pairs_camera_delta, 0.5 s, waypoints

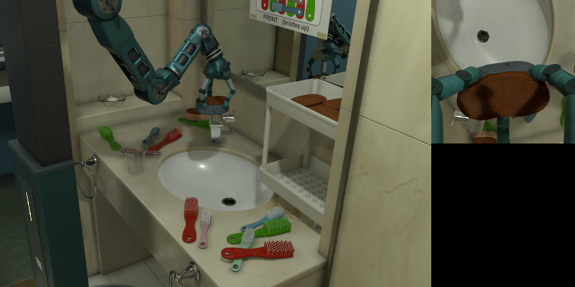R -6 -153 1654, -10 91 39, -97 -17 16, 79, tips 0 -44 153, 43 25 153, -43 25 153. Base. Camera 855, 3 -90 -43

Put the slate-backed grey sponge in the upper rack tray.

position x=-8 y=-2 z=-8 rotation rx=+0.4 ry=+0.2 rz=-0.5 grip=-15 thumb thumb_x=+0 thumb_y=+5 thumb_z=-1 index index_x=-5 index_y=-3 index_z=-1 middle middle_x=+6 middle_y=-4 middle_z=-1 | base forward=-2 left=+0 turn_left=+0.0
